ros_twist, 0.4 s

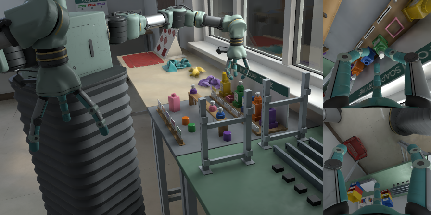R 437 -284 334, 0 0 -100, 0 100 0, 142, tips 0 -82 147, 71 41 147, -71 41 147. L 303 714 160, 0 0 -100, -61 79 0, 42, tips 0 29 146, 25 -14 146, -25 -15 147. Base. Camera 1024 -613 620, -63 68 -37, 76 65 -9

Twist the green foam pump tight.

right_twist: {linear: {x: 0.000, y: 0.000, z: 0.000}, angular: {x: 0.00, y: 0.00, z: 0.00}}
right_gripper: {position: 0.142}
right_thumb: {thumb_x: 0.000, thumb_y: 0.000, thumb_z: 0.000}
right_index: {index_x: 0.000, index_y: 0.000, index_z: 0.000}
right_middle: {middle_x: 0.000, middle_y: 0.000, middle_z: 0.000}
left_twist: {linear: {x: 0.000, y: -0.001, z: 0.002}, angular: {x: 0.00, y: 0.00, z: 1.49}}
left_gripper: {position: 0.043}
left_thumb: {thumb_x: 0.000, thumb_y: 0.000, thumb_z: 0.000}
left_index: {index_x: 0.000, index_y: 0.000, index_z: 0.000}
left_middle: {middle_x: 0.000, middle_y: 0.000, middle_z: 0.000}
cmd_vel: {linear: {x: 0.000, y: 0.000}, angular: {z: 0.000}}
